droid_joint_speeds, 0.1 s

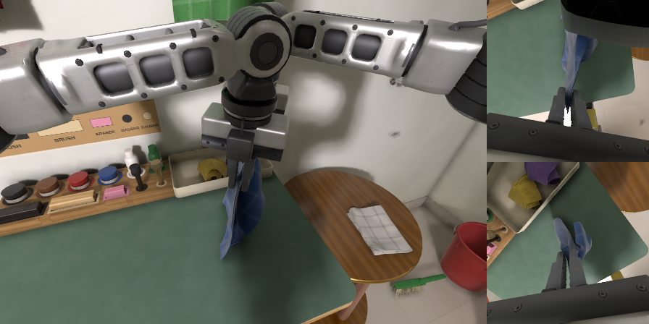R joints 103 25 -94 77 102 -88 -108, 526 -96 1008, 5 11 -99, -35 -93 -12, 7. L joints 99 1 -85 83 94 -101 61, 412 -58 1008, 7 9 -99, -35 -93 -11, 10. Torso joints 377. Base. Head -10 37. Camera 126 -15 1265, 79 -14 -60, -17 -99 0

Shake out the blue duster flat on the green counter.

[0.09, 0.30, 0.01, 0.30, 0.00, 0.00, 0.50, 0.96, 0.07, 0.02, 0.04, 0.05, -0.01, -0.02, -0.47, 0.93, -0.001, 0.000, 0.000, 0.00, 0.00, 0.00]
